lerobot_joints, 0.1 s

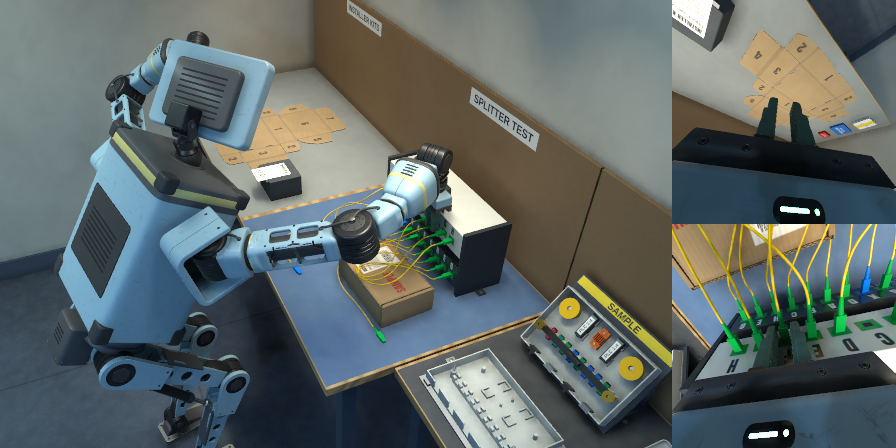R joints 139 43 -94 62 -86 98 -149, 645 -390 163, 7 -2 -100, 22 98 0, 19. L joints 154 75 -81 115 -85 109 -125, 449 417 275, 37 11 -92, -29 96 0, 19. Torso joints 302. Base. Camera -318 -1294 1149, 46 65 -61, 81 -58 0
{"right_j1.pos": 139.4, "right_j2.pos": 43.0, "right_j3.pos": -93.6, "right_j4.pos": 61.7, "right_j5.pos": -85.5, "right_j6.pos": 97.8, "right_j7.pos": -148.7, "right_grip.pos": 17, "left_j1.pos": 154.5, "left_j2.pos": 75.0, "left_j3.pos": -81.0, "left_j4.pos": 114.5, "left_j5.pos": -85.5, "left_j6.pos": 108.9, "left_j7.pos": -124.8, "left_grip.pos": 17, "t1.pos": 302.1, "forward.pos": 0.0, "left.pos": 0.0, "turn_left.pos": 0.0}

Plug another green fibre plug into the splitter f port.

{"right_j1.pos": 139.4, "right_j2.pos": 42.9, "right_j3.pos": -93.6, "right_j4.pos": 61.6, "right_j5.pos": -85.4, "right_j6.pos": 98.0, "right_j7.pos": -148.8, "right_grip.pos": 23, "left_j1.pos": 154.5, "left_j2.pos": 75.0, "left_j3.pos": -81.0, "left_j4.pos": 114.5, "left_j5.pos": -85.5, "left_j6.pos": 108.9, "left_j7.pos": -124.8, "left_grip.pos": 17, "t1.pos": 302.2, "forward.pos": -0.1, "left.pos": 0.0, "turn_left.pos": 0.0}
